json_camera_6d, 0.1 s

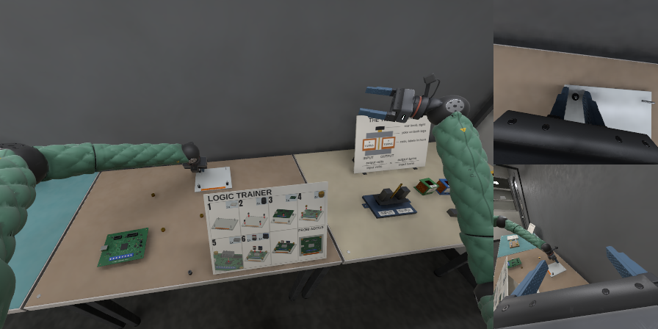R 397 -212 660, -87 -28 41, 47 -75 47, 110. L -252 27 1065, -1 37 93, 100 0 1, 27. Base. Camera 767, 0 -74 -68
{"right": {"position": [0.397, -0.212, 0.660], "rotation": [-0.176, -0.601, -0.779, 0.467, -0.748, 0.471], "gripper": 0.110}, "left": {"position": [-0.252, 0.027, 1.065], "rotation": [-0.009, -0.929, 0.369, 1.000, -0.005, 0.012], "gripper": 0.027}, "base": [0.000, 0.000, 0.000]}

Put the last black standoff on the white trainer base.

{"right": {"position": [0.397, -0.212, 0.660], "rotation": [-0.177, -0.600, -0.780, 0.467, -0.748, 0.470], "gripper": 0.110}, "left": {"position": [-0.252, 0.022, 1.060], "rotation": [-0.009, -0.930, 0.369, 1.000, -0.005, 0.012], "gripper": 0.027}, "base": [0.000, 0.000, 0.000]}
